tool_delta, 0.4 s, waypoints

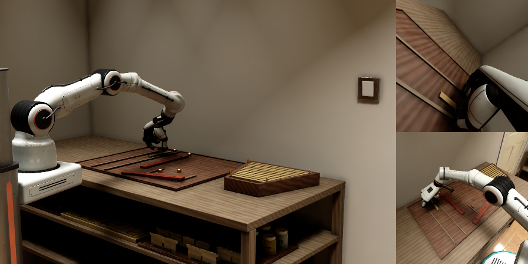R -198 565 2632, 8 98 17, -73 -6 68, 15, tips 24 40 155, 25 91 157, 8 61 105, -14 57 94, -30 56 85. Base. Camera 1414, 0 18 98, 100 0 0

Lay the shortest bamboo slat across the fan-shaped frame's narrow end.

R500488498505500501496t500503499i501493498m500501498r500501497l500500497
